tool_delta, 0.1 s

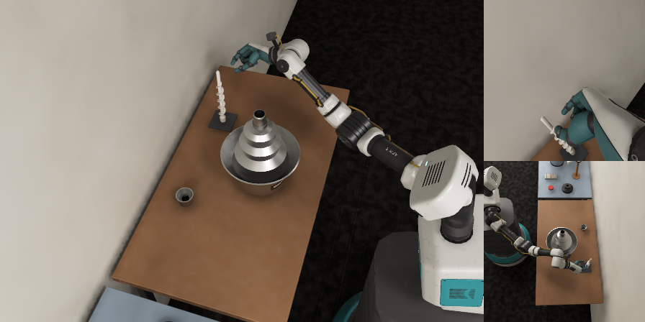R -69 1133 1278, -81 53 -25, -29 0 96, 13, tips 15 27 124, 15 67 125, 6 43 74, -10 40 66, -21 39 59. Base. Camera 1397, -3 79 61, 100 4 0

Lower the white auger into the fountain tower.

R504500510500500500501t500500500i499500500m500500500r500501500l500500500 B500500500
